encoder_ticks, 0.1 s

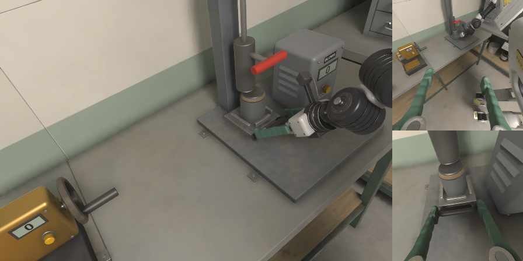R joints 58 106 -77 116 -5 -44 -52, 416 -770 925, 55 -55 -63, -71 -71 0, 99. L joints 126 38 -45 143 -66 16 -62, 349 16 1285, 10 -79 -60, -98 1 -17, 124. Torso joints 443. Camera 458 -204 1449, 23 -70 -68, -97 -17 -15
2710,3251,1172,3371,1997,1549,1452,99,3479,2482,1534,3673,1297,2226,1342,124,443

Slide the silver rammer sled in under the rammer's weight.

2713,3241,1184,3339,1988,1568,1447,90,3479,2481,1534,3672,1296,2226,1342,124,443
